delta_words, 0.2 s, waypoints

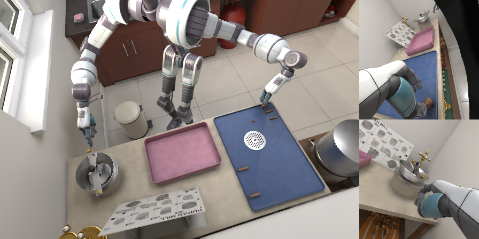R -604 1011 523, -1 97 -26, -5 -26 -96, 0, tips 45 96 117, 40 136 149, 8 50 80. L 425 1003 708, 0 100 0, 70 0 71, 41, tips 21 -27 153, 29 -89 154, 6 -89 154. Base. Camera 1113, -8 86 50, 100 9 0

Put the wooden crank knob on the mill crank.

Rt500500500m500500500 L down 13 near 1 open 1t500500500i500500500m500500500 B500500500
